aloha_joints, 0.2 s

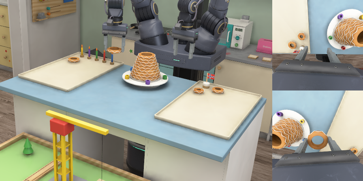R joints -11 38 6 87 -26 64 7, 511 -119 153, 0 0 -100, 38 -92 0, 69. L joints -16 20 -9 108 -20 56 15, 418 193 165, 0 0 -100, -8 -100 0, 68. Torso joints 461. Base. Camera 2039 865 704, -80 -45 -39, -50 86 5
[-0.286, 0.349, -0.162, 1.888, -0.351, 0.984, 0.260, 0.62, -0.188, 0.663, 0.111, 1.513, -0.455, 1.111, 0.119, 0.63, 0.461, 0.000, 0.000, 0.000]

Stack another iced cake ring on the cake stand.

[-0.199, 0.327, -0.219, 1.945, -0.372, 0.903, 0.226, 0.60, -0.286, 0.657, 0.134, 1.495, -0.432, 1.173, 0.201, 0.58, 0.461, 0.000, 0.000, 0.000]
